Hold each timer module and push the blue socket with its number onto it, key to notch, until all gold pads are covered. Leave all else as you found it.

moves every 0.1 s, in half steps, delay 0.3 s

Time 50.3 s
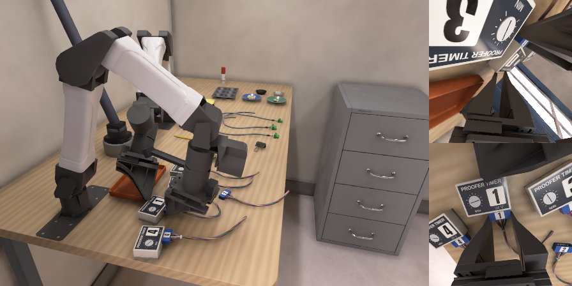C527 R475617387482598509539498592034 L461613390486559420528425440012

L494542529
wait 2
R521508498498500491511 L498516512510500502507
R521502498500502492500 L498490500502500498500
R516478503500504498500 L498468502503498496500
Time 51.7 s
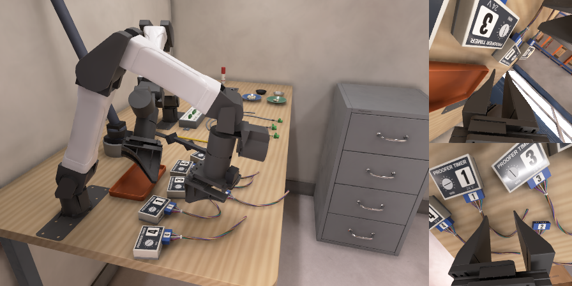C527 R493611395484598511549498587045 L465606406495564423527427437019

R545512529502516502500 L555506618511486486500
R525512517 L553506618511488486500
R511508508502506500500 L551506616511488486500
R502502502 L551506607511488486500
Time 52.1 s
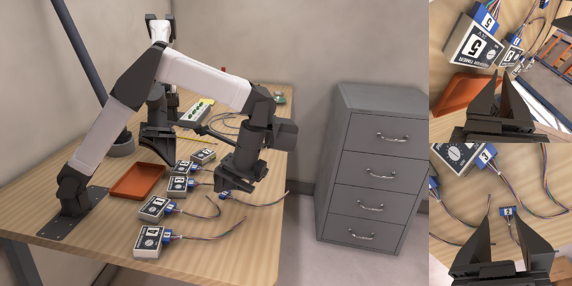C527 R507611403485598513557498582045 L473607424505568427526428435012

L547508596513486486500
L535514572513488486500
L522518547510488488500
L512514525506492491500
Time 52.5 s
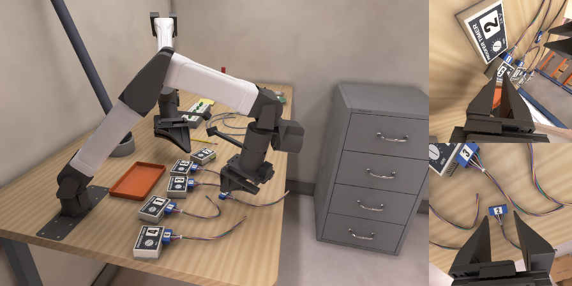C527 R510612405485598514561497580045 L484608447518572433525431432012

L506506511
hold
hold
R497512495500500500496
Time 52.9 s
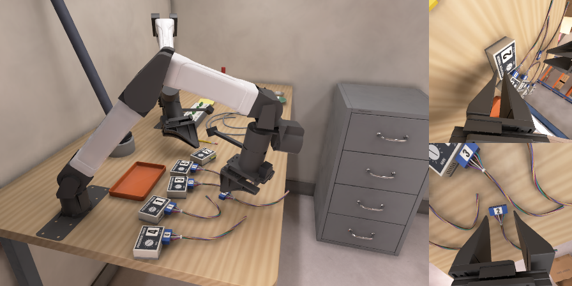C527 R510612405485598514561497580045 L487610455527574438525433430012

R494524491
R495530493498500500500
R498528500
R500522500498500500500
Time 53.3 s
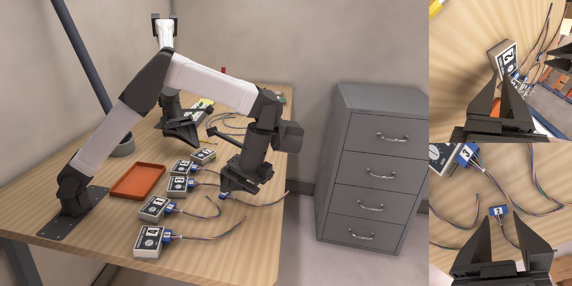C527 R509614404485598514561498579041 L487611455527574439525433430012

R500518498
hold
hold
R500504500498500500460
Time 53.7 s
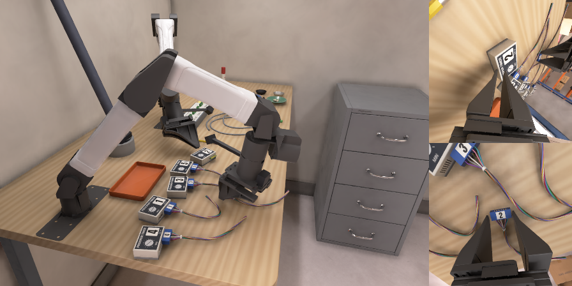C527 R509618404485598513561498580041 L487611455527574439525433430012

hold
hold
hold
hold
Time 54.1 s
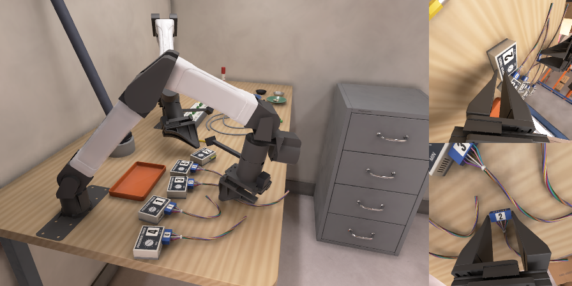C527 R509619404485598513560499580035 L487611455527574439525433430012

hold
R500480500500502500500 L504508499500500498500
R499456506 L508516500502500498500
R500444531500504500500 L509518498
R501450561500506500500 L505516497
R501468590 L497518504504502503500
R500482606502506502500 L491520515507502505500
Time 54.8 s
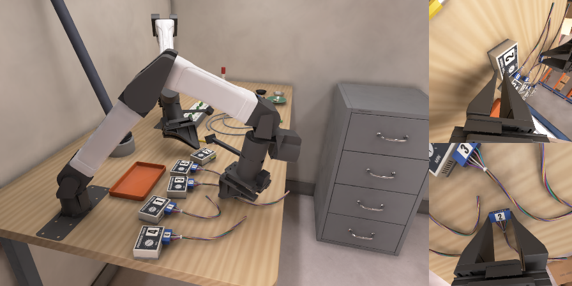C527 R508614405485598513561499579034 L488612455528575439525434429012

R499492612502506502500 L487528524513502508500
R497496615502508502500 L484536532518502512500
R495502615 L484536532
R492510608500506502500
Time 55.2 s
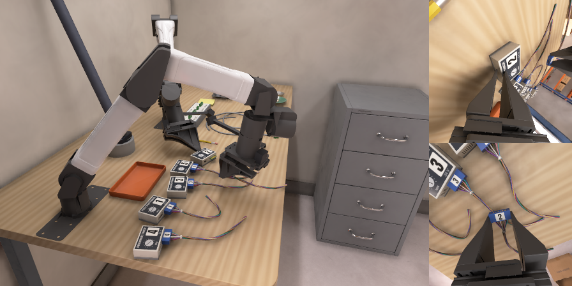C527 R509609421485598514563499577034 L488614455527574439525433430012

R484526585502506502500
R479534557502506502500
R479534535
R483520523502504500500
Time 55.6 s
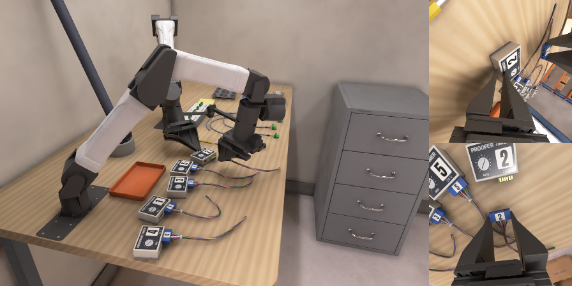C527 R508610441486598514566499575034 L488614455527575439525433430012

hold
R497500507
hold
hold
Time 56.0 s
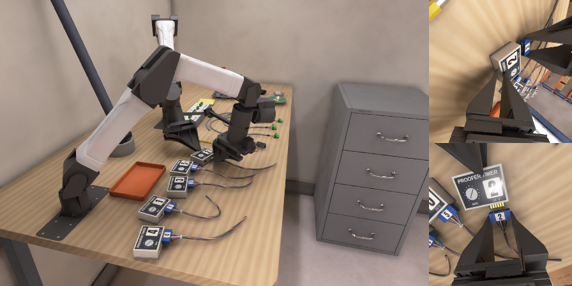C527 R505615447485598515568499573034 L488614455527575439525433430012

R502498498
R503498494502502498500
R500498498
R495496505502500500500
R484494511503500505500 L487528526515500507500
R475490514506500509500 L490524521513500507500
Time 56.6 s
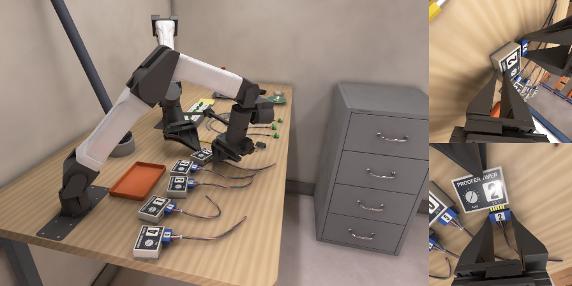C527 R505616447485598516569499573034 L488614455527575439525433430012

R479490512 L492524521511500506500
R482490511
hold
hold
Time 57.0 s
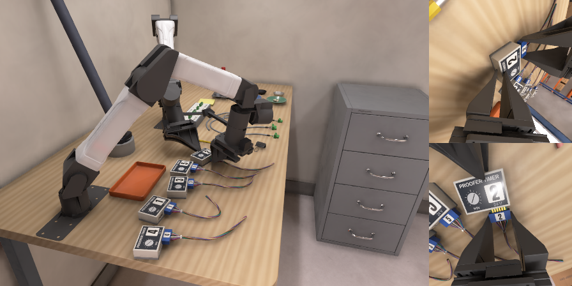C527 R503616448484597516568499573034 L488614455527574439525433430012

R463486515508500520500 L499508508506500501500
R441482521513500529500 L509494496499498494500
R421472530517502538500 L515480487492496490500
R405460539522502547500 L524466478487494485500
R390448544524502555500 L534454470479492482500
R379438550527502562500 L542442463476490477500
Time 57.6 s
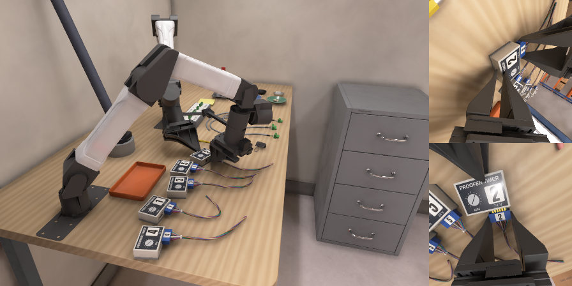C527 R502616448483597517568499573034 L488614454528574439524433430012

R379438550527502562500 L542440463474490477500
R386440546 L539444465
R401448538523502553500 L532456471479492482500
R419456531518502544500 L524470478486496487500
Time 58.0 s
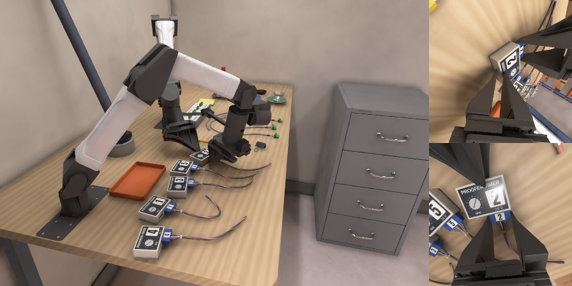C527 R500615449481596518569500573034 L489613454529573438524432431013

R434466524514500533500 L517482485492498490500
R450478517510500524500 L509496496497498495500
R467486512507500516500 L501508504502500500500
R487494506502500509500 L493518515507502503500
R504500499498500500500 L488524520511502506500
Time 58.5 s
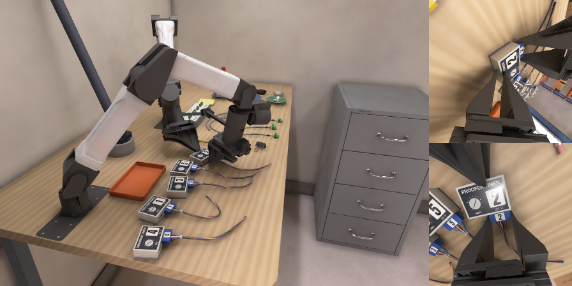C527 R500616449482597517568500573034 L489614454529574439524432430012

R520504492496500491500 L485528524515502509500
R520504492496500489500
R516504493496500491500
hold
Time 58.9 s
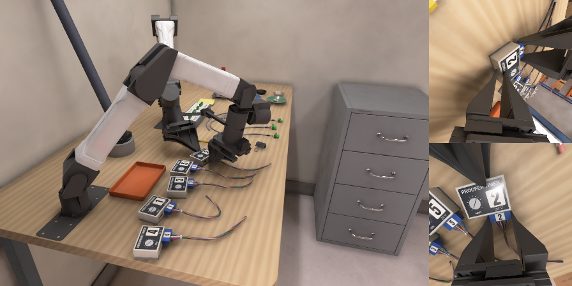C527 R502616448484597516569500573034 L488614454528574438524433430012

R513504496
R507502497499500496500 L489526524513502507500
R481496505504498509500 L499516516508500501500
R451486513510498524500 L511504504503496496500
R429476521516498536500 L522488494496494491500
R407464531521496549500 L531472486488492486500
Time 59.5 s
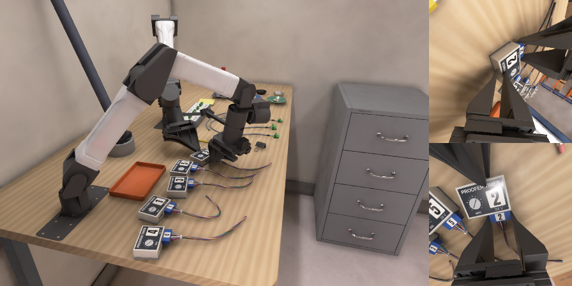C527 R502616448484598515569499573034 L488614454528573438524432431012

R386448542525498560500 L539454479482490478500
R371434547530500569500 L546440472477488473500
R371430549529502571500 L548438472475488473500
R375432546528502568500 L546442474476488475500
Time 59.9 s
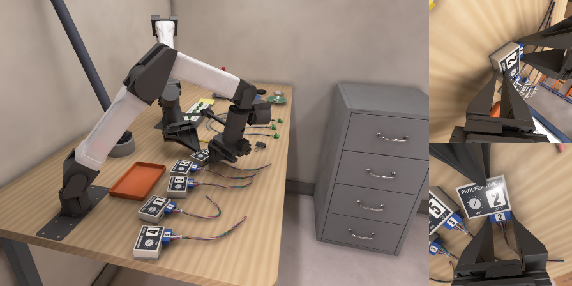C527 R501616448482597517568500573034 L489613454529573438524432431012

R391442538523500559500 L537454478482490478500
R409452532519500548500 L530468483487492483500
R426464525515498537500 L520482492494494489500
R446474516511498529500 L512496500499496494500
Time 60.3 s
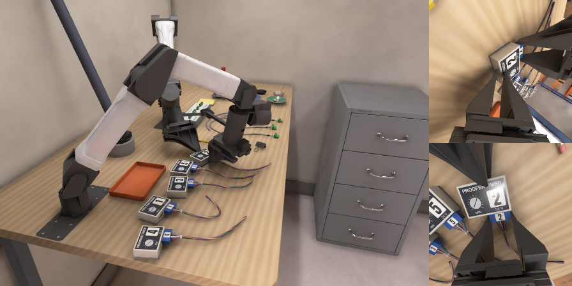C527 R500616449480596517567500574034 L489613454530572437524431432013

R466486510507498518500 L504508509504498499500
R483496503502498509500 L497518518509500504500
R503504494498498498500 L490524522513502507500
R518510489494498489500 L487526524515502507500
